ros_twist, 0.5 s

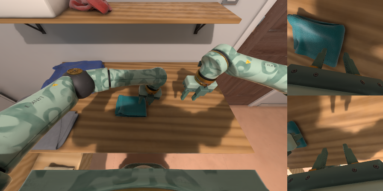R 431 -213 922, 1 9 -100, 2 -100 -9, 45. L 472 -7 815, -1 25 -97, 1 -97 -25, 48. Base. Head 0 54. Camera 153 -1 1327, 58 0 -81, 0 -100 0

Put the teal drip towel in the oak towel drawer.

right_twist: {linear: {x: 0.000, y: 0.000, z: 0.000}, angular: {x: 0.00, y: 0.00, z: 0.00}}
right_gripper: {position: 0.045}
left_twist: {linear: {x: -0.003, y: 0.000, z: -0.023}, angular: {x: 0.00, y: 0.00, z: 0.00}}
left_gripper: {position: 0.048}
cmd_vel: {linear: {x: 0.000, y: 0.000}, angular: {z: 0.000}}
head: {pan: 0.00, tilt: 0.00}
